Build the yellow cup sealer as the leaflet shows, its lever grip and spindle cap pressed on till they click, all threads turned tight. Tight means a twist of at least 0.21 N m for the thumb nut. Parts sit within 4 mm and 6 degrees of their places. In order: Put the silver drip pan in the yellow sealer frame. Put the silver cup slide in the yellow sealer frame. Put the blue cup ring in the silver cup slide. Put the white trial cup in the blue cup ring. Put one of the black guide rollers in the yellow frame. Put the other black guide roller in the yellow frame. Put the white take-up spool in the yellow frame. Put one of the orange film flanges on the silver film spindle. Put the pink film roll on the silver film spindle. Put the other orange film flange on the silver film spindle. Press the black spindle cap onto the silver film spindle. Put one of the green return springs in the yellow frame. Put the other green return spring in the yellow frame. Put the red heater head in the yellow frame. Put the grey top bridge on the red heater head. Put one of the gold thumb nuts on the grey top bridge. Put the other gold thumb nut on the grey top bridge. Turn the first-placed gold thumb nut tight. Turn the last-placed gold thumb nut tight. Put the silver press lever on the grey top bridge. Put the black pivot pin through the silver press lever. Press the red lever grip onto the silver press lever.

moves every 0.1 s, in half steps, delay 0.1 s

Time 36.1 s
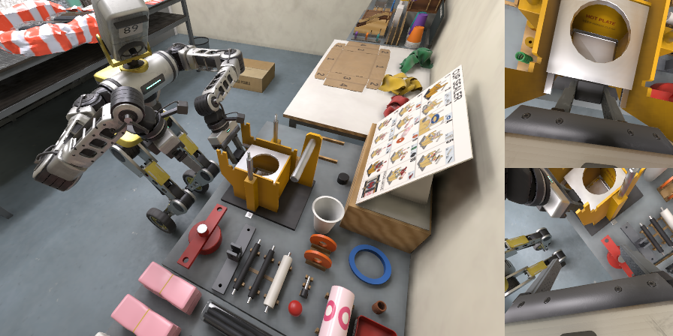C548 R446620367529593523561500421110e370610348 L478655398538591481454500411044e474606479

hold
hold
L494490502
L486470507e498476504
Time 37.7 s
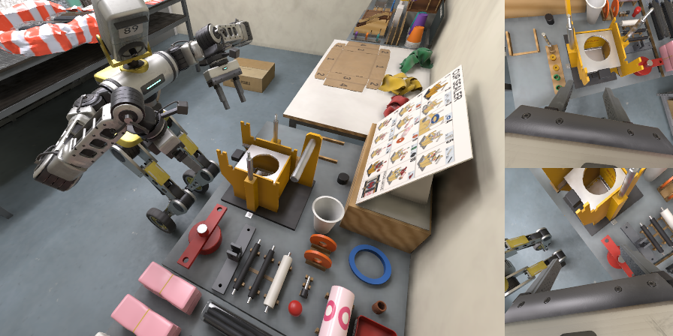C548 R446620367529593523561500421110e370610348 L481615427532583454420499441056e482593518

L551478570496516496500
L540482556498512496500
L525488535500506496500
L511496516500502498500
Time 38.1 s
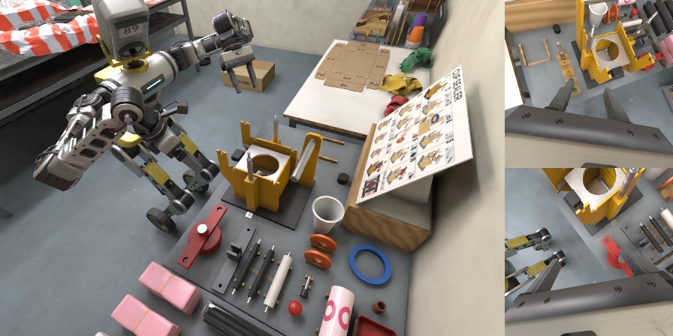C548 R446620367529593523561500421110e370610348 L489611440530581450414500448056e482597532

hold
hold
hold
B501500496
B505500482
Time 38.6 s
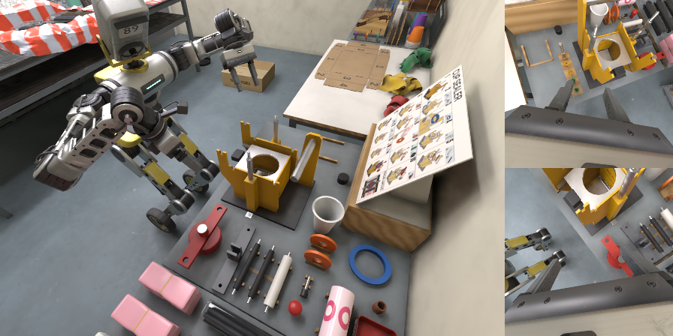C548 R446620367529593523561500421110e370610348 L490611440530581450414500448056e482597532

L500500498 B511500464
R498502496 B517499449
L500500496 B521499440
B521499437
